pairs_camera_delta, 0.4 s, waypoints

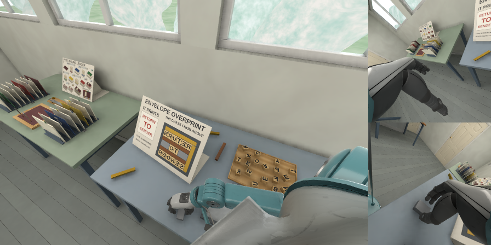R -13 355 594, 0 74 67, -97 -15 17, 36, tips 15 22 124, 24 72 126, 7 72 125. L -468 184 270, 0 74 68, 54 57 -62, 96, tips 15 12 123, 21 -106 124, 4 -106 125. Base. Head -33 43. Camera 698, 0 -74 -68

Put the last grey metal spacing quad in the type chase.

R: position x=+0 y=+12 z=+8 rotation rx=+0.1 ry=+0.0 rz=+0.0 grip=-13 thumb thumb_x=+0 thumb_y=+6 thumb_z=+0 index index_x=+0 index_y=-8 index_z=+0 middle middle_x=+0 middle_y=-7 middle_z=+0 | L: position x=+0 y=+0 z=+0 | base forward=+0 left=+0 turn_left=+0.0
